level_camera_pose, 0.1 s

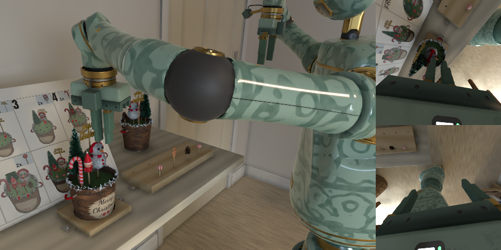R 255 118 989, 0 100 0, 45 0 90, 110. L -170 255 610, 0 100 7, 96 2 -27, 14. Camera 1289, 2 34 94, 100 -5 0
R564529497500600500545500590110 L458564403500600507596502473014

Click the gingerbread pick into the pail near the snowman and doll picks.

L463565409499600509599502489022
